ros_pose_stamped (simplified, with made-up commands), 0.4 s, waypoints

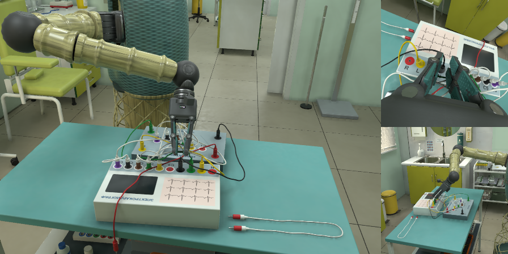R 797 -35 141, 65 -21 -73, -32 -95 -1, 19. Camera 1601 -224 664, -85 23 -48, 25 97 2
pose: {position: {x: 0.7973, y: -0.0355, z: 0.1407}, orientation: {x: 0.919, y: -0.150, z: 0.361, w: 0.056}}
gripper: {position: 0.0188}

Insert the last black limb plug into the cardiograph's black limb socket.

pose: {position: {x: 0.8038, y: -0.0176, z: 0.1953}, orientation: {x: 0.952, y: -0.027, z: 0.304, w: 0.008}}
gripper: {position: 0.0341}
